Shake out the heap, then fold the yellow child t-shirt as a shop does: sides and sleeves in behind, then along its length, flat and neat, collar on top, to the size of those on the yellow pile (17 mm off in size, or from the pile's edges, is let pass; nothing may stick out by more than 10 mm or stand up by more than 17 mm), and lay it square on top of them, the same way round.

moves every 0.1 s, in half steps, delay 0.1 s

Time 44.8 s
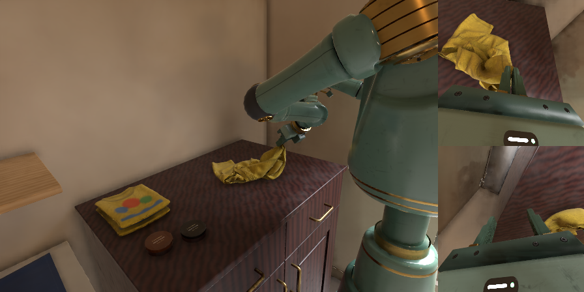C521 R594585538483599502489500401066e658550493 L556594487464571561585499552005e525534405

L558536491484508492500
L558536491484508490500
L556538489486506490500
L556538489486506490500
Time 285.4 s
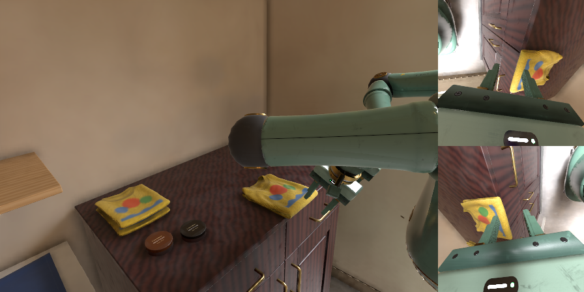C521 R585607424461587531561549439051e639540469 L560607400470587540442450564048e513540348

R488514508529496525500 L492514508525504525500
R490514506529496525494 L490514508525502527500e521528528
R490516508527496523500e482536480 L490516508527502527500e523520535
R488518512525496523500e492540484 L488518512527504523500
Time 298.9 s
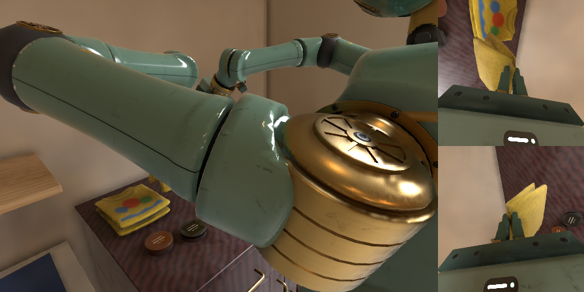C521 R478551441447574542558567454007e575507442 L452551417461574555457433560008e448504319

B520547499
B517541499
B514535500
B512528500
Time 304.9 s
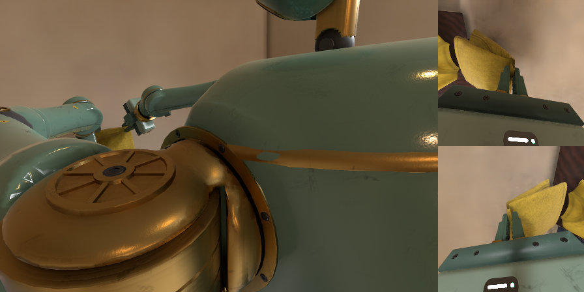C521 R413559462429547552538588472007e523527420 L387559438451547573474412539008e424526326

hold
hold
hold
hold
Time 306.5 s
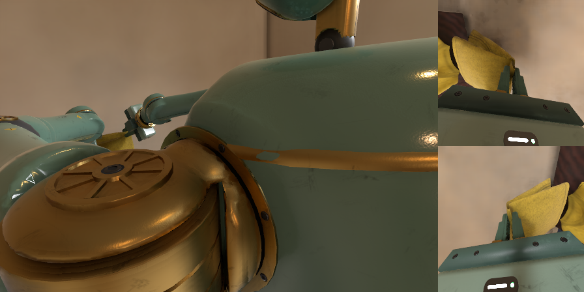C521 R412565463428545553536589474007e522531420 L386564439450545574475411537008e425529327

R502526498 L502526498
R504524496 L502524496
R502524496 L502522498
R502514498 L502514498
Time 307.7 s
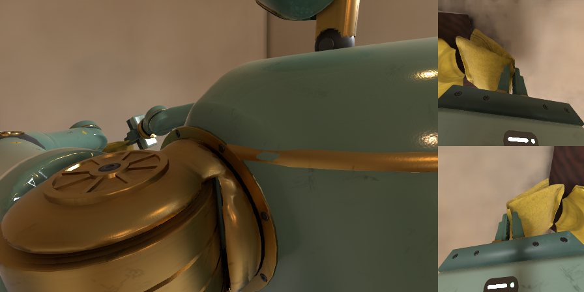C521 R412572463427544553536590474007e522536419 L386572439450544575476410536008e425535327

hold
hold
hold
hold
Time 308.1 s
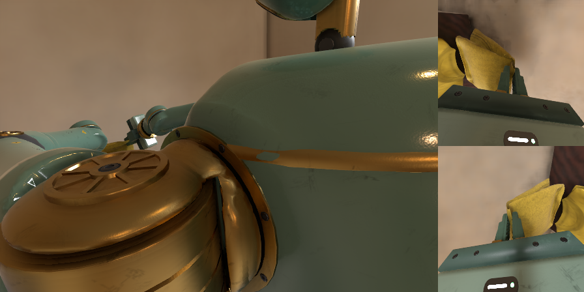C521 R412572463427544553536590474007e522536419 L386571439450544575476410536008e425534327

hold
hold
R514502486498502500500 L514502486498500498500
R527504471498502498500 L527504471496498498500
R535502465498502496500 L533502463496498498500e475488467
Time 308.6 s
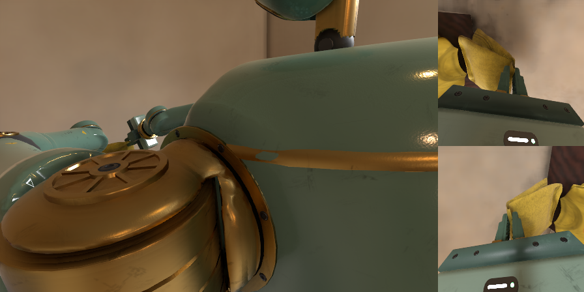C521 R413572461428545553536589473007e523536420 L388572437450545574475411537008e424534326

R535502465 L535502463496498498500
R531506467498500496500e526492519 L531508467
R527512471498500496500 L527512471496500498500
R525512473 L525512473
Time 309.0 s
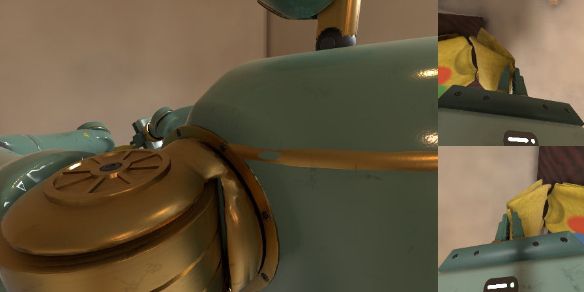C521 R420574454429547553538588472007e530535425 L395573430450547573473412539008e420533320

R525512473498502498500 L523510473498500498500
R525510473498502498500 L525512473498498498500
R523510475498500496500 L523512475498498498500
R516506484498500498500 L516508484498500498500
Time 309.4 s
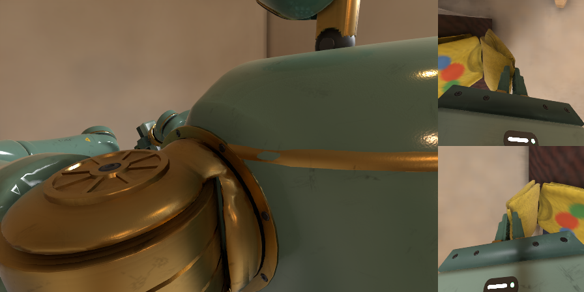C521 R425576449430549552539587471007e534536428 L400576425450549571472413540008e417534316

hold
hold
hold
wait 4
R512510488500500498500 L512508488498500500500
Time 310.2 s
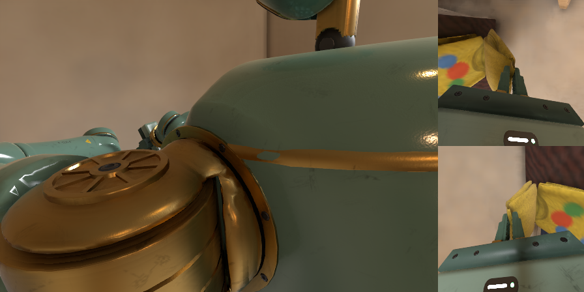C521 R426577448431550552540587470007e535536429 L401577424450550571471413541008e417534314

R521520477 L521518477498498498500
R527524473498502498500 L525524471498498498500
R525522475498502498500 L525524473
R525524473 L525526473496500498500e496506490
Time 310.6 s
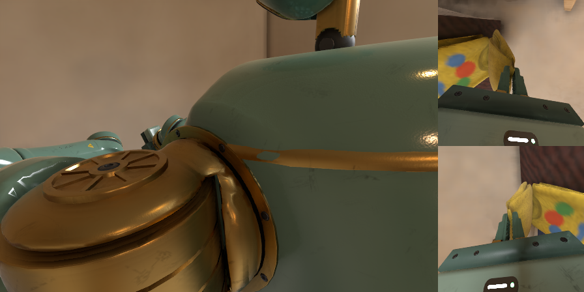C521 R430580444431551552541586469007e537538430 L404580420450551570470414542008e416536312

R525526473498500498500 L525526475e496502490
R523526477 L523526475e498510492
R520530480500502498500 L521530477500498500500
R518530480 L518530480
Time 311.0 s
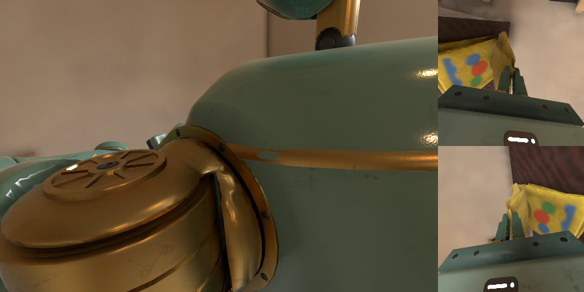C521 R435586439432553551542585468007e540541430 L410586415451553569470415543008e415538310

R518532480e506514500 L518532482
R520532480 L520530482
R520530482 L520530482
R518530484 L516530482
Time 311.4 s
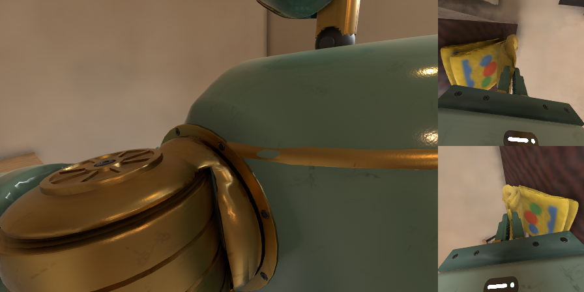C521 R439593435433553552542585468007e541544430 L413592411450553569469415543008e415542309

R514528486 L514530484
R512528486 L514530486
R514530486 L512528488
R514528488 L512530486
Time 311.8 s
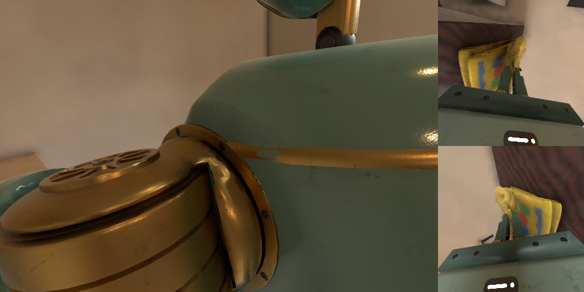C521 R442599432433553552542585468007e542549430 L416599408450553569469415543008e415547307

R512526488 L512526488
R508516492 L510518492
hold
hold
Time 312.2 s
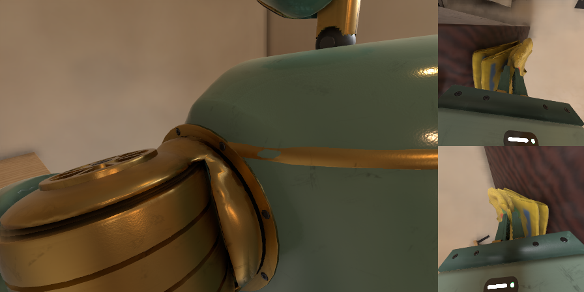C521 R444604430433553552542585468007e543553429 L418604406450553569469415543008e416551306

hold
R504508496 L504508494
R508518492500500502500 L508518492
R510524490 L510524490502500502500e504512500
R510522490502500502500 L510520490
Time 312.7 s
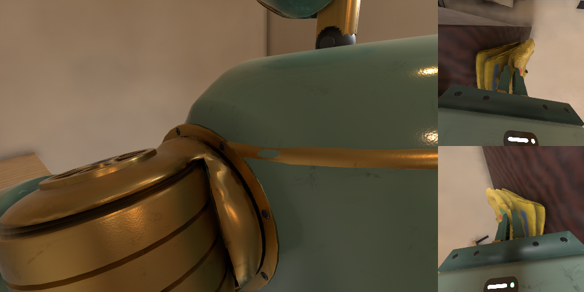C521 R445606429433553552542585468007e544554429 L419606405450553569469415543008e416552306

R508518492502500502500 L508518490502500502500
R508514492502500502500e500508498 L506514492
R506514494502500502500 L506514494502500502500
R506512494502500502500 L506512496
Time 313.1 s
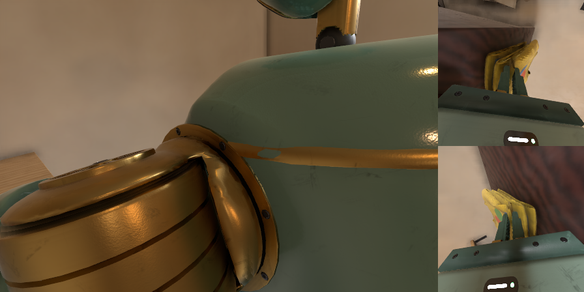C521 R446611428432551553540586469007e545557428 L421610403450551570470414541008e417555306

hold
hold
L502502498
R502504498
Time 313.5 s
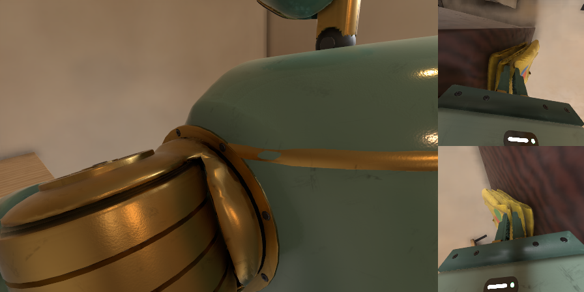C521 R447612427431549554539587470007e545558427 L421612403449550570471413541008e417556305

R502502498498500500514 L502500498500500500514
L502498500
R504504498 L502502498
R498494502 L502500498
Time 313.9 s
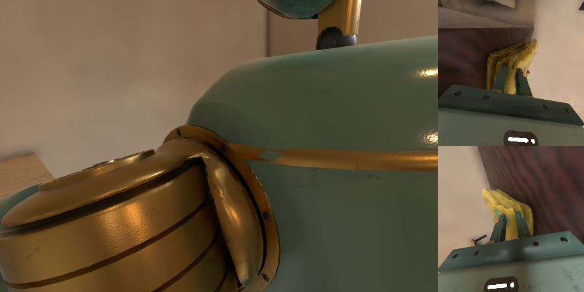C521 R447612427431549553539587469022e545558427 L421611403449549570472413540020e417556305

R498492500 L500498498
R500492500 L500496498
R500490500 L500494498
R500492500 L500494500
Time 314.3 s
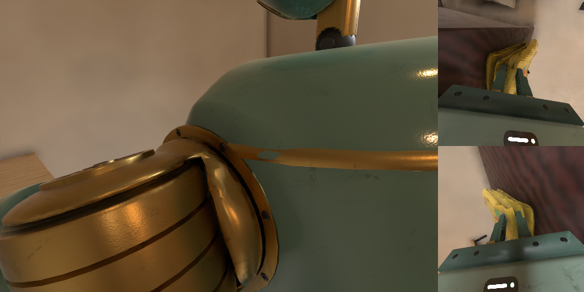C521 R447611427431550553539587469022e545558428 L421611403449549570471413540021e417556305

R500494498 L500494500
R500496500 L502494500
R500496500
L500496500
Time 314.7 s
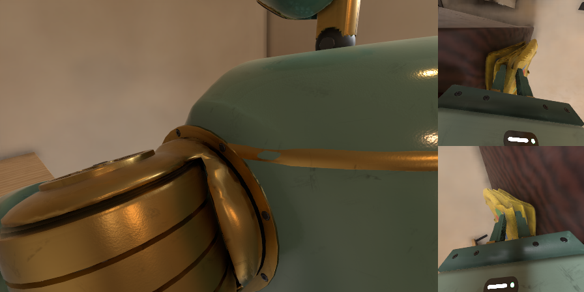C521 R447610427431550553539587469022e545557428 L421610403449550570471413541022e417555305

hold
hold
hold
R510498492 L508498492
